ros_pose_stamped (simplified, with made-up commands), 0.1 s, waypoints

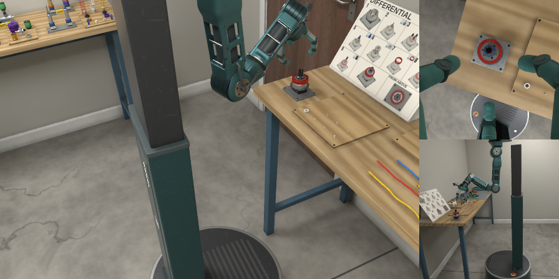R 412 199 180, 35 22 -91, -10 -96 -27, 80, tips 0 -48 153, 42 24 152, -42 24 152. Base. Camera -255 -895 830, 23 75 -63, 94 -35 -6
pose: {position: {x: 0.4120, y: 0.1988, z: 0.1803}, orientation: {x: -0.974, y: 0.074, z: -0.172, w: 0.125}}
gripper: {position: 0.0796}
thumb: {thumb_x: 0.0000, thumb_y: -0.0481, thumb_z: 0.1525}
index: {index_x: 0.0418, index_y: 0.0241, index_z: 0.1524}
middle: {middle_x: -0.0415, middle_y: 0.0240, middle_z: 0.1520}
base: {forward: 0.0000, left: 0.0000, turn_left: 0.000}

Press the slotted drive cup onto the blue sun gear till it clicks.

pose: {position: {x: 0.4130, y: 0.1996, z: 0.1791}, orientation: {x: -0.975, y: 0.074, z: -0.170, w: 0.124}}
gripper: {position: 0.0794}
thumb: {thumb_x: 0.0000, thumb_y: -0.0474, thumb_z: 0.1524}
index: {index_x: 0.0412, index_y: 0.0238, index_z: 0.1523}
middle: {middle_x: -0.0407, middle_y: 0.0236, middle_z: 0.1520}
base: {forward: -0.0001, left: 0.0000, turn_left: 0.000}
